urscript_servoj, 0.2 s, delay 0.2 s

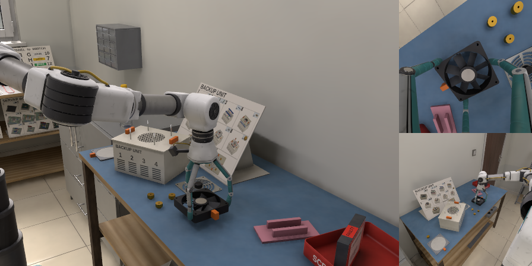R joints 68 72 -82 95 81 -76 -7, 520 -518 868, 0 0 -100, 86 51 0, 132, tips 0 -73 200, 61 36 201, -63 37 199. Torso joints 417. Base. Camera -37 -1368 1463, 51 79 -35, 84 -54 1
servoj([1.1803, 1.2578, -1.4391, 1.6536, 1.4203, -1.3286, -0.1286])
rq_move(63)
set_thumb([0.000, -0.073, 0.200])
set_index([0.061, 0.036, 0.201])
set_middle([-0.063, 0.037, 0.199])
set_torso([0.417])
set_base([0.000, 0.000, 0.0000])

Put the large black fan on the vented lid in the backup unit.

servoj([1.2392, 1.2536, -1.4062, 1.7662, 1.4322, -1.4310, -0.2513])
rq_move(85)
set_thumb([0.000, -0.050, 0.201])
set_index([0.035, 0.021, 0.201])
set_middle([-0.033, 0.015, 0.199])
